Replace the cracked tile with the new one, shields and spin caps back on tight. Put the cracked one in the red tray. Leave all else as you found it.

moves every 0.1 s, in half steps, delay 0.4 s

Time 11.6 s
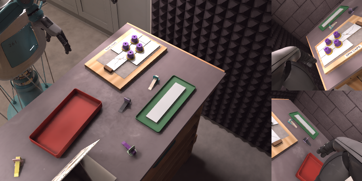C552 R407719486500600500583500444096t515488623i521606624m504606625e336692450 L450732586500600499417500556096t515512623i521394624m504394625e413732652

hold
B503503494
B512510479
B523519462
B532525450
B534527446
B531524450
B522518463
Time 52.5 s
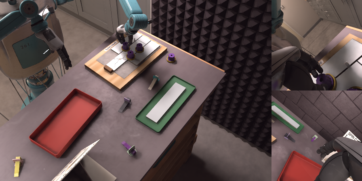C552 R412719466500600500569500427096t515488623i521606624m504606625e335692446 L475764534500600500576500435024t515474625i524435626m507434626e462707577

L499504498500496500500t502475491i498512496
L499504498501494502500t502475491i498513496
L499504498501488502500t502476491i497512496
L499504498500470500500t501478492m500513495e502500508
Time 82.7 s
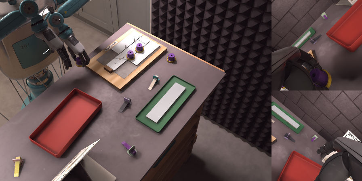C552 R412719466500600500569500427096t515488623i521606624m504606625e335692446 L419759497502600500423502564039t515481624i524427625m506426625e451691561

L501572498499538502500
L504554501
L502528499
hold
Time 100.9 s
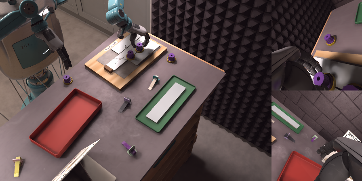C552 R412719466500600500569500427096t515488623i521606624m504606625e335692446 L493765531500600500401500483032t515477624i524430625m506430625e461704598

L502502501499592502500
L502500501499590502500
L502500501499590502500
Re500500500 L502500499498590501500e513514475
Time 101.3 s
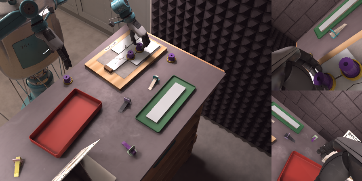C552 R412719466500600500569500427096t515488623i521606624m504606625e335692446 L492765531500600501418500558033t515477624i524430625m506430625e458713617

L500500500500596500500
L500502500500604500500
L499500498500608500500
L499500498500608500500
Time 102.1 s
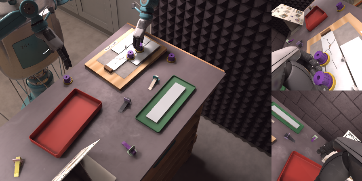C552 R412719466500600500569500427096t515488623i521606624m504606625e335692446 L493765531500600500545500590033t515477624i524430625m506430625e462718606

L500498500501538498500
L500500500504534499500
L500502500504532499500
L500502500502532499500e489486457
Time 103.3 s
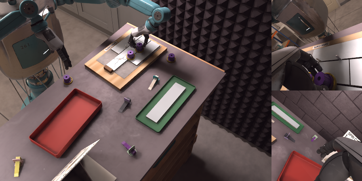C552 R412719466500600500569500427096t515488623i521606624m504606625e335692446 L493765531500600499600500499033t515477624i524430625m506430625e462716567

Lt500498500i499502500m500501500
Lt501489497i499506498m500504498
Lt502479493i498509497m500508496
L500500500500490500500
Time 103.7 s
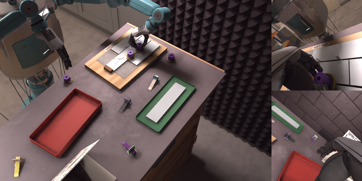C552 R412719466500600500569500427096t515488623i521606624m504606625e335692446 L493765531500600500600500499026t515474625i524432626m506434625e461716567

L500500500502464499500t503478493i499509498m500509497
L498500501500434500500t503475491i499511497m500510496
L498500501499412498500t503474490i498513496m499511496
L498500501499398498500i498512496
L500500500498394501500t504476491i498511496
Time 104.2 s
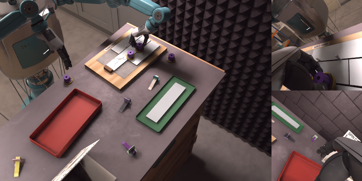C552 R412719466500600500569500427096t515488623i521606624m504606625e335692446 L493765531500600500600500501021t515471624i523435625m506435624e462716567

L500500500498394501500
L500500500498392501500t503478493i498510497m500509497
L500500500498396499500t503479493
Re500500500 L500500500498404499500i499510497e473498571
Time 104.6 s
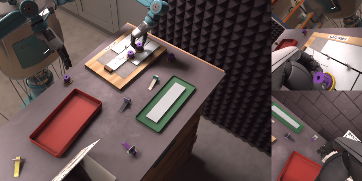C552 R412719466500600500569500427096t515488623i521606624m504606625e335692446 L493765531501600501576499565020t514470624i524436625m505436624e464715596

L500500500498408501500t503480493i499510497m500508497
L500500500498412501500t502480493
L500500500500414500500e493506519
L502500499500412500500e502510501
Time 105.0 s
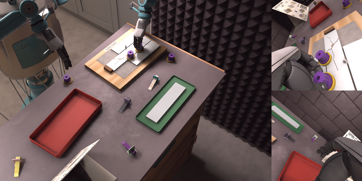C552 R412719466500600500569500427096t515488623i521606624m504606625e335692446 L493765531500600501518499598020t515470624i523435625m505436624e460715612

L502500499500408500500t502481494i498509497
L502500499500404500500
L502500499499398498500
L502498499499394498500
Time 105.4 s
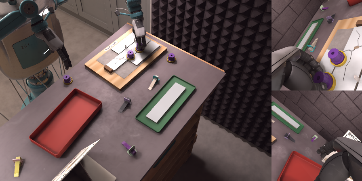C552 R412719466500600500569500427096t515488623i521606624m504606625e335692446 L493765531500600500455500589020t515470624i524435625m506435625e457715620

L504498499500394500500t502480493
L504500499500394500500
L502500499500394500500t503478493e509474399
L502498501500394500500t503477492i499510497
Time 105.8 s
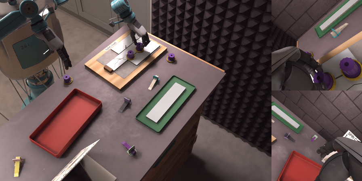C552 R412719466500600500569500427096t515488623i521606624m504606625e335692446 L492765531500600500408500539020t515471624i524435625m506436624e459713613

L502498501502394499500m500509496e496488405
L502500501502394499500e494488410
L501500502500392500500m500508497e490488417
L501500502500392500500e486498425
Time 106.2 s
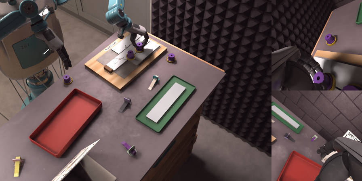C552 R412719466500600500569500427096t515488623i521606624m504606625e335692446 L493765531499600500407499463021t514471624i524436625m505436624e463708594

L501498502500394500500e488510433
L501498502500408500500t503478493i498509498e485504444
L501498502500446500500
hold
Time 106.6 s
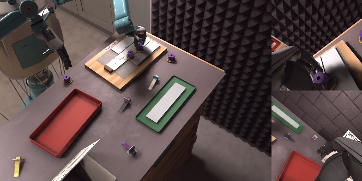C552 R412719466500600500569500427096t515488623i521606624m504606625e335691446 L493764531500600500461500408020t514471624i524436624m506436624e461705575

L501500502498496501500t503480493i498508497m500507497
Lt503481494
Lt503482494
L500500500498502501500t502488497i499505499m500504499
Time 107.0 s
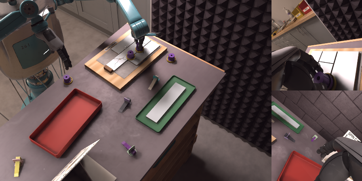C552 R412720466500600500569500427096t515488623i521606624m504606625e335692446 L493764531500600501521501402020t514471624i524436625m506436624e458707563

L501500502498506501500t500497500i500501500m500501500
L501500502498512501500t500501500i500499500m500499500
L500500500499522502500t500501500i500499500m500498500
L500500500501542502500t500501500i500498500m500498500
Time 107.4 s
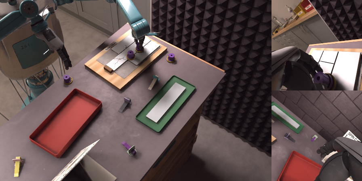C552 R412719466500600500569500427096t515488623i521606624m504606625e335692446 L493764531501600501523501403021t514471624i523436625m506436624e458707563

L500500500500572500500t499502500i500498500m500497500e501470537
L500500500498594501500t499503499i500497500m500497500
L501500502498604501500i500498500m500498500
L501502502500606500500t500502500e503478579
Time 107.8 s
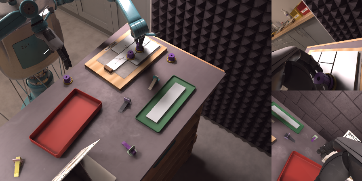C552 R412719466500600500569500427096t515488623i521606624m504606625e335692446 L493764531500600500514500401024t515474624i524434625m506435625e459706565

L499500498500608500500i500499500m500499500
L498500499501608502500e509522600
L498498501498606501500t501499500m501499500e510548610
L501500502498606501500i500499500
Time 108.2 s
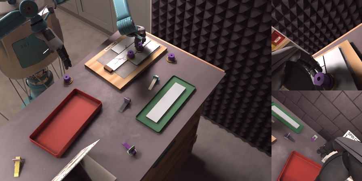C552 R412719466500600500569500427096t515488623i521606624m504606625e335691446 L493764531500600500452500412030t514476624i524431625m506431625e460700576

L500500500500606500500
L500500500501606502500
L501502502501604502500
L503502503499600502500
